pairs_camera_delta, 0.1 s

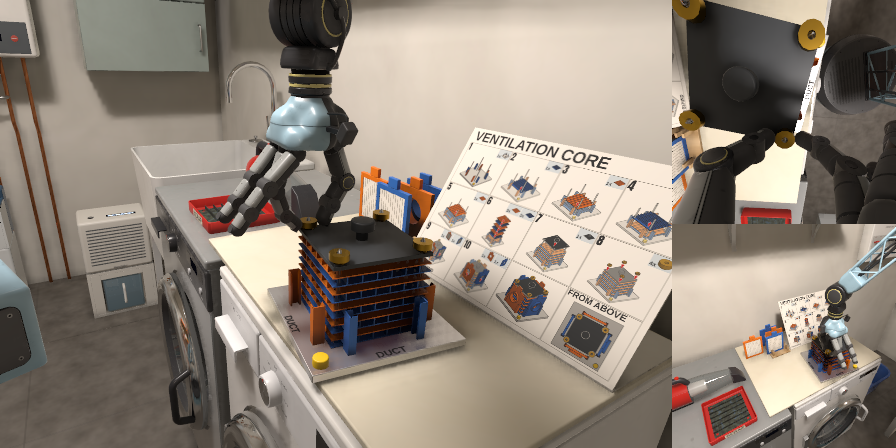R -40 -15 672, -3 93 36, -85 17 -49, 26, tips 0 -24 176, 30 125 157, 0 25 178, -30 122 160. Base. Camera 402, 3 -93 -36

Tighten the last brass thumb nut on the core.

position x=-1 y=+1 z=+0 rotation rx=-0.2 ry=-0.1 rz=+0.3 grip=-19 thumb thumb_x=+0 thumb_y=+19 thumb_z=-8 index index_x=+0 index_y=-6 index_z=+5 middle middle_x=+0 middle_y=-34 middle_z=-14 ring ring_x=+0 ring_y=-1 ring_z=+0 | base forward=+0 left=+0 turn_left=+0.0
